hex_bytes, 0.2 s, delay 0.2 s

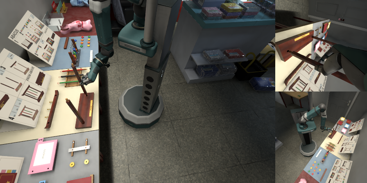R -310 608 520, -86 50 -13, 16 3 -99, 1, tips 17 35 123, 16 58 125, 7 44 67. Base. Camera 1576, 3 80 60, 100 -4 0

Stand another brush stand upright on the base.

837804824800800800FFF800800800800800800800800800800800800
